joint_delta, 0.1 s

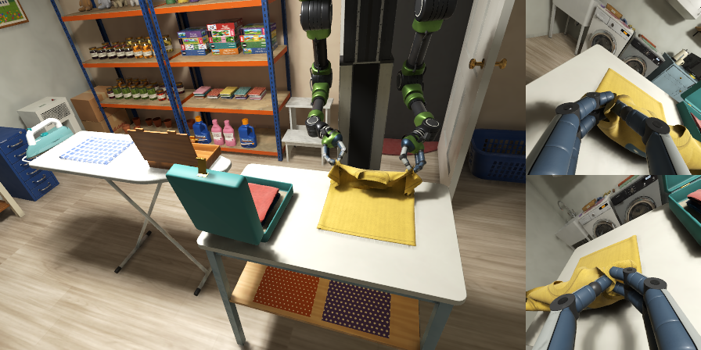R joints 3 -34 112 99 -49 19, 434 -130 115, 91 16 -37, -1 -91 -41, 0, tips 0 -10 144, 12 3 145, -12 3 145. L joints 7 -29 109 99 -49 23, 473 150 115, 92 -13 -37, 6 -89 45, 0, tips 0 4 144, 12 -8 146, -12 -7 146. Torso joints 665. Base. Camera 1514 -123 846, -78 -23 -58, -20 97 -12

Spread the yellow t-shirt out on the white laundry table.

R498522495559499439500t500529483i500480488m500479488 L488524493557500441500t500472481i500522488m500522488
